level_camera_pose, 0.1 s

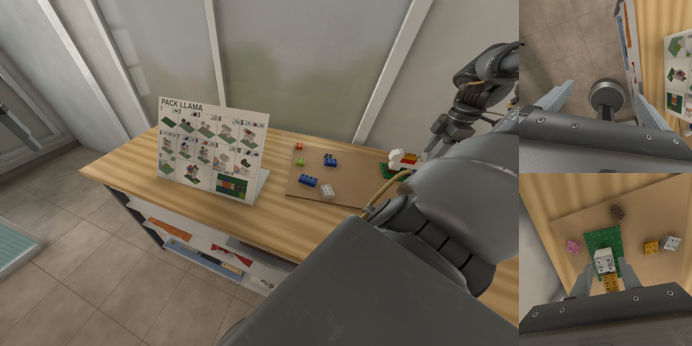R 604 365 492, 0 100 0, -31 0 -95, 45. L -484 186 243, 0 100 0, 78 0 63, 110. Base. Head -39 43. Camera 488, 0 68 73, 100 0 0
R651591373500600500469500405045 L379546311500600500578500563110 B500500500 E500500

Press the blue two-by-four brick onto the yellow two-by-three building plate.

R646586373500600500476500403048 L379547311 E501500
